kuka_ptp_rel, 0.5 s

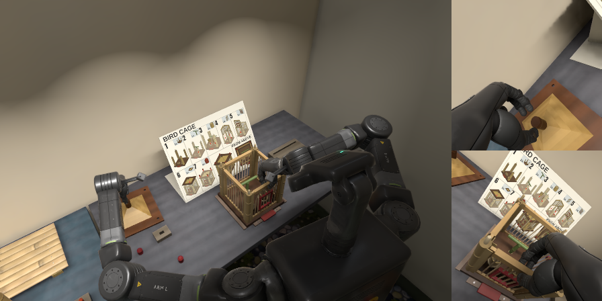R joints 103 36 -86 132 64 -88 86, 397 -58 183, 1 1 -100, 98 19 1, 10, tips 15 34 124, 24 59 126, 6 59 126, -10 43 56, -22 42 51. L joints 69 53 -47 69 65 -67 3, 627 433 112, 0 0 -100, -100 8 0, 28, tips 15 -25 125, 23 -68 126, 6 -68 126, -10 -40 66, -21 -39 60. Torso joints 244. Base. Camera -188 357 1013, 67 -29 -68, -42 -91 -2

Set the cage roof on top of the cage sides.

R: GRIP(22.3)
R: SET_thumb({thumb_x 0.0, thumb_y -6.4, thumb_z 0.2})
R: SET_index({index_x 0.1, index_y 7.2, index_z 0.2})
R: SET_middle({middle_x 0.3, middle_y 6.0, middle_z 0.2})
R: SET_ring({ring_x 0.2, ring_y -1.8, ring_z 6.1})
R: SET_little({little_x -0.3, little_y -1.0, little_z 3.1})
L: PTP_REL {A1 -3.76, A2 -0.55, A3 -0.06, A4 -0.94, A5 -0.59, A6 4.02, A7 -0.38}
L: GRIP(16.1)
L: SET_thumb({thumb_x -0.1, thumb_y -6.1, thumb_z 0.0})
L: SET_index({index_x 0.0, index_y 6.5, index_z 0.0})
L: SET_middle({middle_x 0.0, middle_y 6.4, middle_z 0.0})
